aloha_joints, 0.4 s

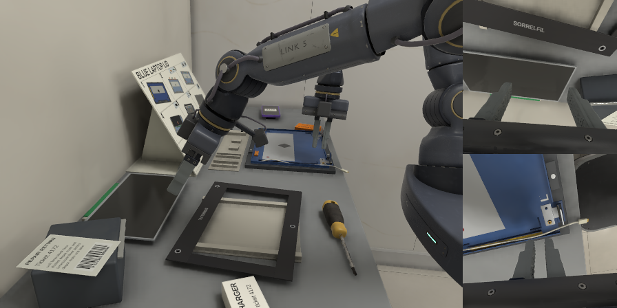R joints 1 12 2 122 -17 44 -65, 373 -208 75, 7 15 -99, -97 23 -4, 13. L joints -8 48 12 73 -50 44 41, 676 101 109, 50 -2 -86, -1 100 -3, 75. Torso joints 435. Base. Camera 528 688 396, 8 -92 -37, -100 -9 1
[-0.131, 0.829, 0.212, 1.269, -0.870, 0.760, 0.720, 0.68, 0.025, 0.204, 0.031, 2.126, -0.303, 0.759, -1.134, 0.11, 0.435, 0.000, 0.000, 0.000]

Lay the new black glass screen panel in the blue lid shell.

[-0.085, 0.984, 0.208, 1.009, -0.825, 0.787, 0.677, 0.68, -0.264, 0.447, -0.103, 1.885, -0.404, 0.640, -0.415, 0.66, 0.435, 0.000, 0.000, 0.000]
